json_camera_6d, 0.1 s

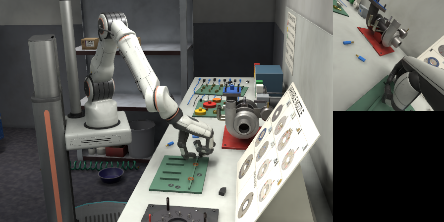R 117 176 1502, 9 95 31, 97 -15 19, 0, tips 25 49 154, 26 81 156, 9 61 101, -14 57 90, -30 56 80. Base. Camera 1450, -3 -95 -30
{"arm": {"position": [0.117, 0.176, 1.502], "rotation": [-0.229, -0.286, 0.930, 0.970, -0.152, 0.192], "gripper": 0.000, "thumb": [0.025, 0.049, 0.154], "index": [0.026, 0.081, 0.156], "middle": [0.009, 0.061, 0.101], "ring": [-0.014, 0.057, 0.090], "little": [-0.030, 0.056, 0.080]}, "base": [0.000, 0.000, 0.000]}

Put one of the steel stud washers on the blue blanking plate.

{"arm": {"position": [0.117, 0.170, 1.500], "rotation": [-0.229, -0.285, 0.931, 0.969, -0.153, 0.192], "gripper": 0.000, "thumb": [0.025, 0.053, 0.153], "index": [0.026, 0.079, 0.154], "middle": [0.009, 0.061, 0.096], "ring": [-0.014, 0.057, 0.086], "little": [-0.029, 0.057, 0.078]}, "base": [0.000, 0.000, 0.000]}
